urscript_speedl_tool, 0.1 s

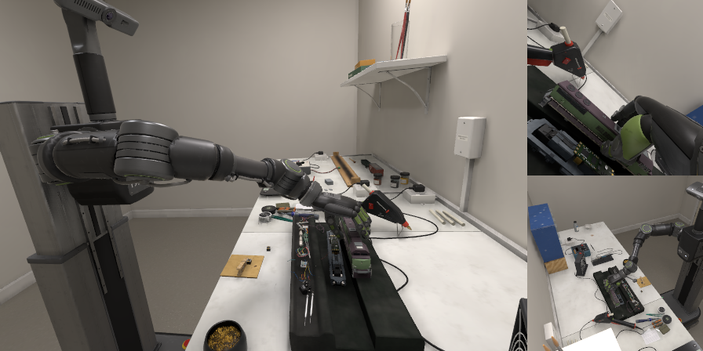R 191 305 552, 26 96 -5, 94 -26 -20, 39, tips 16 22 113, 25 78 114, 7 78 114, -11 79 112, -28 79 98. Camera 391, -2 25 97, 100 8 0

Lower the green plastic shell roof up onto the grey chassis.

speedl(in_tool([0.003, -0.005, -0.001, 0.00, 0.00, 0.00]), a=5)
rq_move(155)
set_thumb([0.000, 0.031, 0.000])
set_index([0.000, -0.026, 0.000])
set_middle([0.000, -0.025, 0.000])
set_ring([0.000, -0.031, 0.000])
set_little([0.000, -0.026, 0.005])
